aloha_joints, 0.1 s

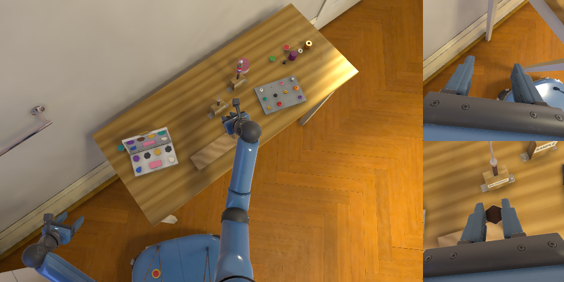R joints 21 27 96 20 -93 150, 661 -355 942, 57 15 -81, 27 -96 1, 27. L joints 39 -11 127 31 -97 126, 407 332 842, 52 -24 -82, -42 -91 0, 60. Torso joints 619. Base. Camera 254 -191 2089, 27 -6 -96, -21 -98 1
[0.676, -0.188, 2.212, 0.543, -1.697, 2.198, 0.63, 0.365, 0.480, 1.676, 0.356, -1.616, 2.621, 0.29, 0.619, 0.000, 0.000, 0.000]

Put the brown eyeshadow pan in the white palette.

[0.676, -0.189, 2.212, 0.543, -1.697, 2.198, 0.63, 0.288, 0.439, 1.754, 0.361, -1.649, 2.644, 0.19, 0.619, 0.000, 0.000, 0.000]
